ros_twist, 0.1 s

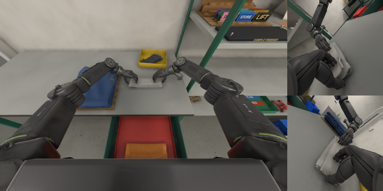R 627 -111 161, 9 20 -98, -2 98 20, 48, tips 12 6 104, 17 66 105, 4 67 105, -10 67 102, -23 69 92. L 619 84 161, 9 -20 -97, 1 98 -20, 51, tips 12 -5 104, 17 -68 105, 3 -67 105, -10 -68 103, -22 -68 93. Base. Head 0 54. Camera 124 0 684, 58 0 -81, 0 -100 0

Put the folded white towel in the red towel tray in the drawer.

right_twist: {linear: {x: 0.000, y: 0.015, z: -0.004}, angular: {x: 0.06, y: 0.00, z: 0.00}}
right_gripper: {position: 0.030}
right_thumb: {thumb_x: 0.000, thumb_y: 0.000, thumb_z: 0.000}
right_index: {index_x: 0.000, index_y: -0.013, index_z: 0.000}
right_middle: {middle_x: 0.000, middle_y: -0.014, middle_z: 0.000}
right_ring: {ring_x: 0.000, ring_y: -0.015, ring_z: 0.000}
right_little: {little_x: 0.000, little_y: -0.018, little_z: 0.000}
left_twist: {linear: {x: 0.000, y: -0.015, z: 0.002}, angular: {x: -0.07, y: 0.04, z: 0.00}}
left_gripper: {position: 0.032}
left_thumb: {thumb_x: -0.005, thumb_y: -0.013, thumb_z: 0.003}
left_index: {index_x: 0.000, index_y: 0.013, index_z: 0.000}
left_middle: {middle_x: 0.000, middle_y: 0.014, middle_z: 0.000}
left_ring: {ring_x: 0.000, ring_y: 0.015, ring_z: 0.000}
left_little: {little_x: 0.000, little_y: 0.000, little_z: 0.000}
cmd_vel: {linear: {x: 0.000, y: 0.000}, angular: {z: 0.00}}
head: {pan: 0.00, tilt: 0.00}
